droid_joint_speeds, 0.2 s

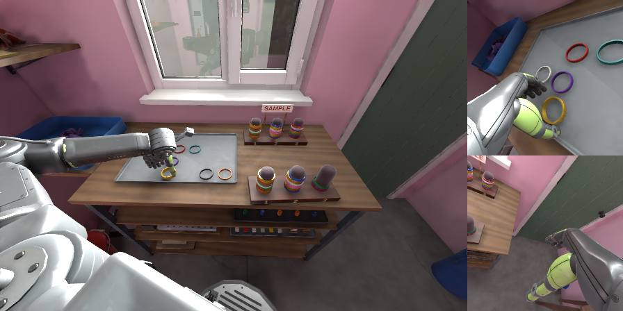R joints 117 69 -72 96 87 -98 26, 450 -384 355, 0 0 -100, 100 0 0, 96, tips 15 -12 123, 21 106 124, 4 106 125, -13 107 122, -28 104 102. L joints 88 81 -99 122 -130 97 -65, 384 446 40, -1 0 -100, -31 -95 0, 74, tips 15 -2 125, 21 -91 125, 4 -92 126, -12 -92 122, -27 -93 108. Torso joints 314. Base. Head 23 43. Camera 97 32 508, 67 28 -68, 39 -92 0

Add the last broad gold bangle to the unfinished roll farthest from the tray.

[0.00, 0.00, 0.00, 0.00, 0.00, 0.00, 0.00, 0.00, 0.000, 0.000, 0.000, 0.000, 0.000, 0.000, 0.000, 0.000, 0.000, 0.000, 0.000, 0.000, 0.000, 0.000, 0.000, -0.04, -0.01, -0.02, -0.01, -0.04, -0.04, 0.04, 0.24, 0.000, -0.014, 0.000, 0.000, 0.015, 0.000, 0.000, 0.013, 0.000, 0.000, 0.013, 0.000, 0.000, 0.010, 0.002, 0.000, 0.000, 0.000, 0.00, 0.00, 0.00]
